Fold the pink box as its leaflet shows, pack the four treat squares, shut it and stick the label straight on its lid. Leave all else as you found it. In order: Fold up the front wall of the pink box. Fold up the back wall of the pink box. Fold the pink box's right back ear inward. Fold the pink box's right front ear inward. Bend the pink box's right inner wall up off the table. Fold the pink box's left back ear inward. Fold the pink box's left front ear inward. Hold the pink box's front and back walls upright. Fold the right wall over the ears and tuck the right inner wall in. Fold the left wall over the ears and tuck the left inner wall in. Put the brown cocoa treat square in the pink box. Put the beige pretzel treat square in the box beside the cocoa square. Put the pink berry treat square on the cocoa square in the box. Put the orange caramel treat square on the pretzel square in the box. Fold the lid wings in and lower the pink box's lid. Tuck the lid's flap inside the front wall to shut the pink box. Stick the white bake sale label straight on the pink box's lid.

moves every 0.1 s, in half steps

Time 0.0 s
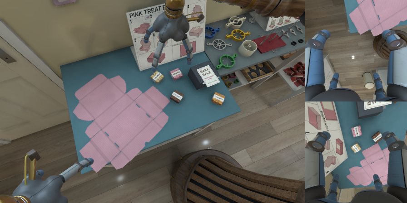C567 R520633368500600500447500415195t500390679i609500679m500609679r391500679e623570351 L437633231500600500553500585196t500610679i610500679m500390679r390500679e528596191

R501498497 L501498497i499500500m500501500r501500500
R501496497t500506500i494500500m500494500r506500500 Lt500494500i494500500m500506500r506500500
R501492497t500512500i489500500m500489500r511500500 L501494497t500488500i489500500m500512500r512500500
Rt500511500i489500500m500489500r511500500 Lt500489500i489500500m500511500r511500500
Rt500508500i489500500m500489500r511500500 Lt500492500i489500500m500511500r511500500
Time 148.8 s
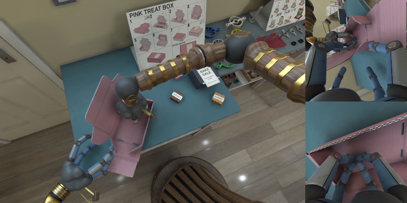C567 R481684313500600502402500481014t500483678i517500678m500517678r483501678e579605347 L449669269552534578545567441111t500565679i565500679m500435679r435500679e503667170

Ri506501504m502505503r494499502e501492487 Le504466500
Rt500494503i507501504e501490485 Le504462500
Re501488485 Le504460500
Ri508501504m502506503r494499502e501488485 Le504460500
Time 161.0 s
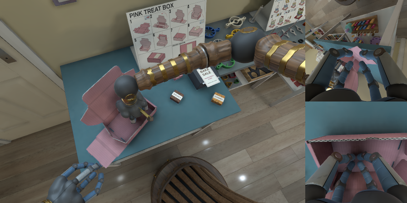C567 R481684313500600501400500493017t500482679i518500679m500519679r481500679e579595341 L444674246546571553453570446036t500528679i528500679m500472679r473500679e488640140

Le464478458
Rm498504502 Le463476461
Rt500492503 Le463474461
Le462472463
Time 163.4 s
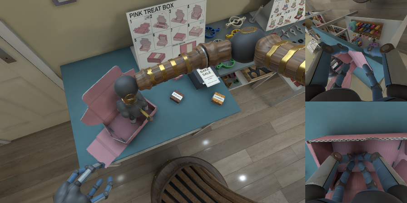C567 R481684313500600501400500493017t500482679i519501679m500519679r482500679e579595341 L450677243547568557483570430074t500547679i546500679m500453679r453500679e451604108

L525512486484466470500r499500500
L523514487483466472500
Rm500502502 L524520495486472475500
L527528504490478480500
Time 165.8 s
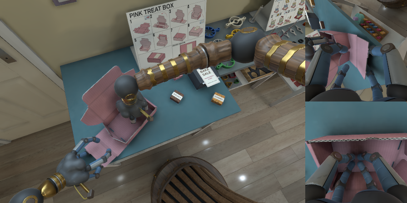C567 R481684313500600501400500494018t500482679i518500679m500519679r482500679e580595341 L445678266546569556523551417077t500548679i548500679m500452679r452500679e443609129

Rm502501501r500499500 L520502524487500511500t500498499
L532504537481500516500
Ri512502505 L540506547478500519500
L539500545474500521500
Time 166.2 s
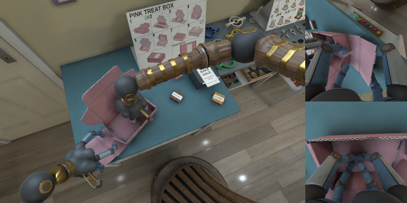C567 R481684313500600501400500494018t500482679i518500679m500519679r482500679e580595341 L450680273538580546518542411076t500547678i548500679m500452679r452500679e435604139

Ri512501506m502501502 L533492536474498521500
L527484530481498516500t500499500
Rt500497502 L525478525488500509500r501499500e476478550
Rm503502501 L519470522502500499500m501500500e489490521
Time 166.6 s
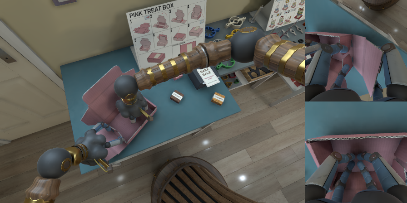C567 R481684314500600501400500494017t500481679i518500679m500518679r482499679e579595341 L455677279528590534515531406075t500547678i548500679m499453679r451500679e428598152

Rt500498502r500501500 L519466522513502489500r502499500
L521468522522502481500
L522472524527500477500t500499500
L519476521526498479500
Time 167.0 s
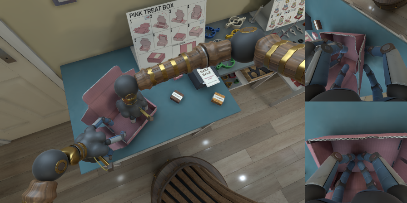C567 R481684314500600501400500494017t500482679i518501679m501519679r482500679e580595341 L460670284538580546518542411075t500547679i548500679m500453679r451500679e432603148

L513482516521500483500
L503490501516500487500r502499499
Rm501501501 L487496484513500490500t500501500r503498499
L470498460516500487500
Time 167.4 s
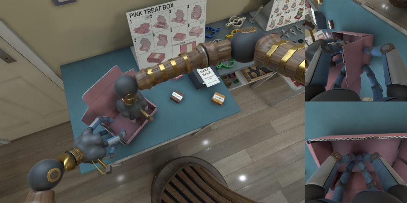C567 R481684314500600501400500494016t500482679i518501679m501518679r482500679e579595341 L460667285545569556524551417075t500547679i548500679m500453679r452501679e438609142

L453496439522500481500
Rt500496501m500502501 L442498428526500479500e556530435
Ri513500505 L436500424524500480500t500498500i498500500m500502500r503500499
Rm499502501 L435504422519502484500t500492500i492500500m500508500r508500500
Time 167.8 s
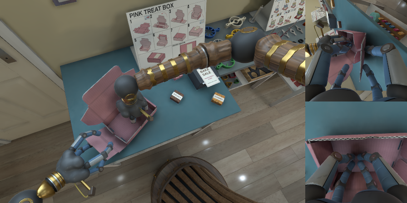C567 R481684314500600501400500493017t500481679i518500679m501518679r482500679e579595341 L448666270554551567532561427075t500548679i547500679m500453679r454499678e449615128

L441512424516502485500t500488500i488500500m500512500r511501500
L453528439511502489500t500488500i488500500m500512500r511500500
L469542458t500494498i490500497m500510497r509500497e510508503
Rt500498502 L486542480t500499500i499500500m500501500r501500500e499504509
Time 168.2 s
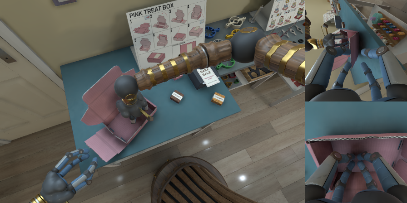C567 R481684314500600501400500493017t500481679i518500678m501518679r482500679e580595341 L437671257558541571536565433049t500534678i534500678m500466678r466500678e456619125

Rm498503502 L499532498500500500500t500498499i496500499m500504499r503500499e499506513
Rr500499501 L504518505t500487495i483500493m500517493r516500493
L503504501498500501500t500498501i499500501m500501501r501500501
Rr500499500 Lt500495499i492500497m500508497r508500498
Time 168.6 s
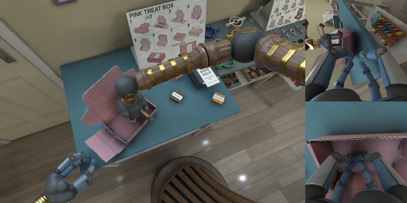C567 R481684314500600501400500493016t500482679i519500679m501518679r482500679e579595341 L437675257558540571537565433031t500527676i524500675m500476675r475500674e456619126

Lt500506503i508500504m500491504r492500504
Rm497503502 L503500503t500506502i508500503m500492503r492500503
Ri512500506m497503501 L508504510497500503500t500508502i510500503m500490503r490500503
L515510518495500504500
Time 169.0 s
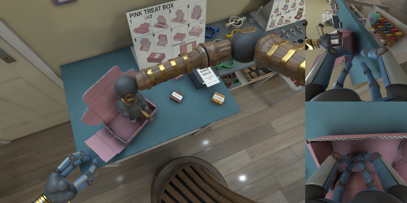C567 R481684314500600501400500493016t500482679i519500679m501518679r482499679e579595341 L438676257558542570536564432048t500534679i533500679m500467679r467500679e456619126

Rr500501500 L528510532
Ri511500506 L540506547502500499500
L545496555505500496500e506518528
L545484555507498495500e506514526
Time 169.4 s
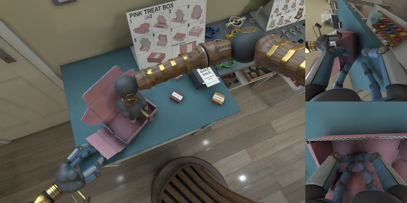C567 R481684313500600501400500493017t500482679i519500679m499518679r482500679e579595341 L445677266558541570536565433052t500536679i535500679m500465679r464500679e457622131

L543476550
L541472546498500501500m500499500
L541470544495500504500
L538470543494500507500
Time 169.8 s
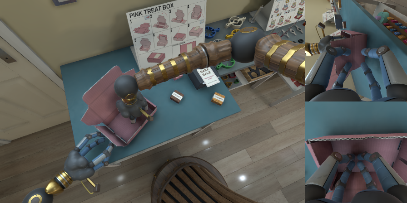C567 R481684313500600501400500493017t500482679i518500679m499519679r482500679e579595341 L454671276558541571536564433052t500536679i535500679m500465679r464500679e456623134

L537474539488500509500m500498500e463478516
L532480537485500512500t500499500m500499500r501500500e452468519
Rm500503501 L518492530487500511500m500500501
Rt500497501 L505506519490500508500t500499500i501499501
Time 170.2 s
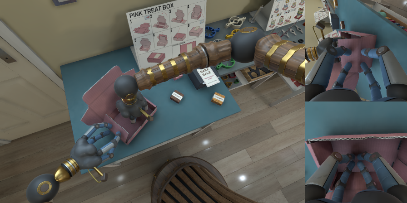C567 R481684313500600501400500493017t500482679i518500679m499519679r482500679e579595341 L459667284554552566531560427050t500535679i534501678m500466678r465500679e448617138

L499516509m500499501
Rm501502502 L500524504502498499500i500499501
Ri513500506r499500500 L501526502506500493500
L501526497511500489500i498501500
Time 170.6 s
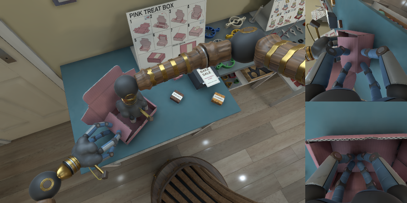C567 R481684313500600501400500493017t500482678i517500679m499518679r482500679e579595341 L459671285554551566532560427051t500535679i537498680m501464679r466500678e449619139

Rt500497502i514500506m502503502 L501526497513500490500m498500500
L499526498513500490500i497502499
L500528500508500493500i496503498m497502500r498500501
L503530501503500497500i495504498m497503499e511512511
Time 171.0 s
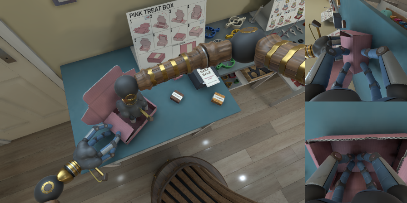C567 R481684313500600501400500494016t500482679i517500679m499518679r481500679e580595341 L458675284558541571537565433054t500535679i538497680m502462680r467500678e457625140

Ri515501506m503503502 L504524500m496504499
Li494505498m495506499r496500502
Li493506497m494507498
Li492507497
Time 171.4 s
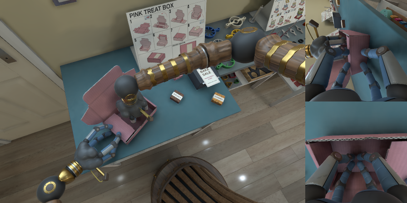C567 R481684313500600501400500494016t500482679i517500679m499518679r481500679e580595341 L458677284558540571537565433054t500535679i538497680m502461680r467500678e457625140

Lm494508497r496501502
Ri516501506m504503502 Li492507497m494509497
Li491508497m493509497r496500502
hold
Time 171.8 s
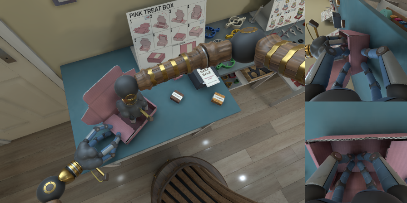C567 R481684313500600501400500494016t500482679i519500679m499518679r481500679e580595341 L458677284557540571537565433054t500535679i537498679m501462680r464501679e457625140

L503512501m493510496
L501522504t500499500i491508497r498499502
Rm505504502 Li490509496m493511496
L504512505498502501500m491511496r499499502
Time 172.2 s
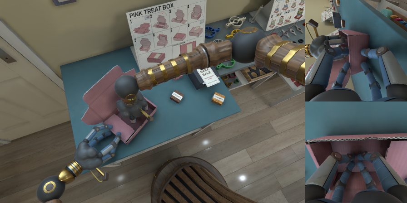C567 R481684313499600501400499494016t500482679i519500679m499518679r481500679e580595341 L458677284558540571537565434053t500534679i539498680m503462680r464501680e457626141

L505498507495502504500i487510495m490512495r499498501
L507484506490502508500i486510495m489512495
L508476505485502512500
L509476507482502514500r503495499e446454499
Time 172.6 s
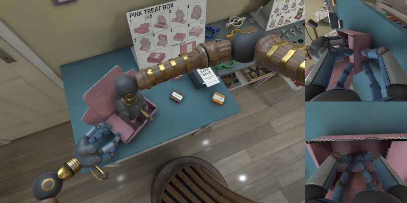C567 R481684314500600501400500494016t500482678i519500679m502518679r481500679e580595341 L458673285555550567532561428045t500535679i530505677m495470677r461502681e452621140

L509478507479500517500e437446509
Ri513501506 L509484507476500520500i496502498m497503499r505495498e433440520
Rt500496503i513501507 L510488509473502523500i499502499m498500500r505496498
Rm501505502 L508490510473502523500i501501500m499498501r505497498
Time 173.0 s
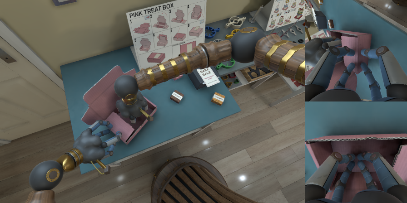C567 R481684314500600501400500494016t500483679i519500679m502518679r481500679e580595341 L459670286545570555523551417042t500534679i526508675m492473675r464499680e437608143

L510492509472500522500i504500502m501496502
Rt500495502m500504502 L510496509472500522500i506498503m502494503r504499499
L510500509473500523500i506497503m504493503
Rm499503502 L508502510473500523500i506496503m504494503r503500499
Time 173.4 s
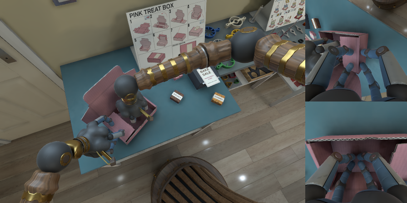C567 R481684313500600501400500493017t500482679i518500679m502519679r481500679e579595341 L460670287532586539516536408047t500534679i531506677m495468678r466498679e427597155

Rt500495502 L508504510472502522500i506495502m507495502e468454583
Rm499504502 L507506508472502522500i505494502m505498501r502501499e474454587
R506520498503500501500t500490502i519501506m499509502r495500500 L507508508473500523500i504494501
R507508497503498503500t500483501i526501505m498516501r490500500 L507510506471500524500i503495501m501500500r500501500
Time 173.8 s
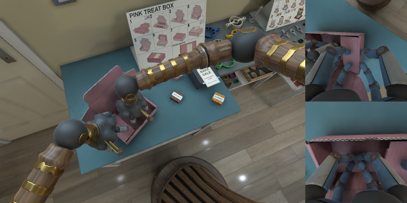C567 R481684313499600501400499493021t500479678i519500679m501521679r479500678e580595341 L461671288517596521511519402050t500534679i536499679m500465679r468499678e421587173

R509484495505496502500t500476501i535501504m498524501r485500500 L506510504476500520500i501498500
R511450489506496504500t500472500i540501503m499526500r483500501e504478516 L505504502487500510500i499501500r499500500
R515420490t500484499i526500498m500516499r482500501e511466524 L503502497i498503499m499499500
R525406492i504499496m500509499r484500500e516462526 Li498502500r498500501
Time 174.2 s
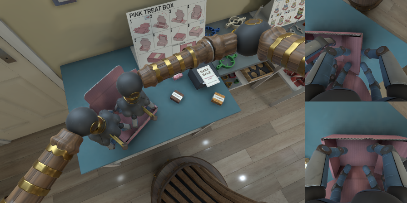C567 R483672312497600504400497491077t500450679i558501681m500547679r459500679e582591344 L461672289510599512510511401050t500534679i536499679m501465679r467500678e421584183

R540416504t500500499i493499497 L500506496493500505500i499501500m498500500
R565442529t500501500i491499499 L502512499482500514500
R582464550 L505518502474500521500
R589472558498498501500e594476521 L506520504469500525500i500501500m498500501e519476604
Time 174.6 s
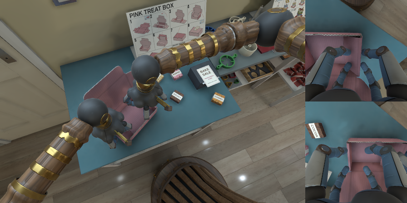C567 R497660319496600504400497491078t500451679i549500679m500549679r452500679e596586349 L461674289499600500509500400049t500534679i535500679m500466678r466500679e422582193

R587474558i499500500e599474517 L506520504469500525500e527478608
R583476560497496503500e602476510 L505518502469500525500m498499501e535486602
R580480561495496504500e606478502 L504516499470500522500e542492597
R578480564496494506500e606478496 L504512499470500522500
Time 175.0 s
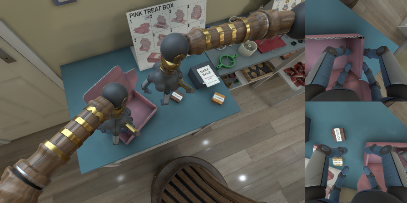C567 R515655333493600501401493488078t500451679i549500679m500549679r451500679e620580352 L462677289482596478511480403050t500535679i535500679m499465679r465501679e428577214

R577480567496494506500e603478490 L502510499470500522500
R577482567494494507500e597478486 L501508497472498522500t500500499
R575482565496496506500 L501506497473498523500m500499500
R568484559496496506500 L500504496471500524500r500499499
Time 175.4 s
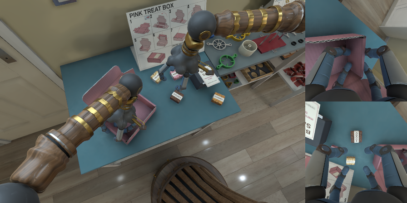C567 R532652347487599497402487484078t500451679i549500679m500549679r451500679e643575348 L462678289466585460516463408054t500538680i536498679m500465679r464502680e439577230

R556486545497496503500 L502504495470500522500r501498499e570502576
R538490530499498503500 L500504494470500522500i499503500r503497498e573492579
R519494516498498501500 L498504494471500524500t500493497i495504498m500506498r508497497e580498574
R508498503 L499506496473500523500t500489496i490504497m500511496r513497496e584508566
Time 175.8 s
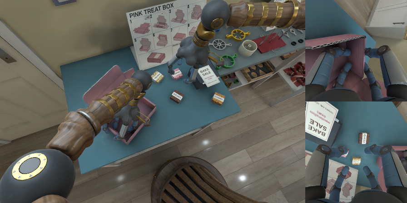C567 R539650353485599495403485482078t500451679i549500679m500549679r451500679e653573345 L461678288454569444523449418052t500537679i535498678m500466678r466501678e452576245

L500508496476500520500t500486495i484502494m500517493r518498493e583512558
L501508497479502519500t500488495e578514547
L499508498484502515500t500490496i488502496m498509497r512498495e569518535
R499498498 L500512496487500511500t500491497i494506499m495501501r510497496e559524524
